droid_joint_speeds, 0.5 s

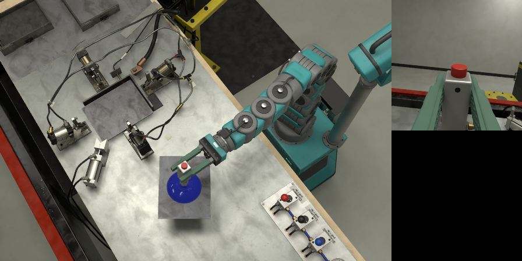R joints -15 -2 -1 23 -89 4 -90, 649 103 1104, 100 5 7, 5 -100 0, 30. Torso joints 196. Camera 802 502 2370, -19 -35 -92, -83 56 -4

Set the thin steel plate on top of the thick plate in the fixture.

[-0.34, 0.02, 0.13, -0.13, 0.27, 0.31, -0.73, 1.00, 0.001]
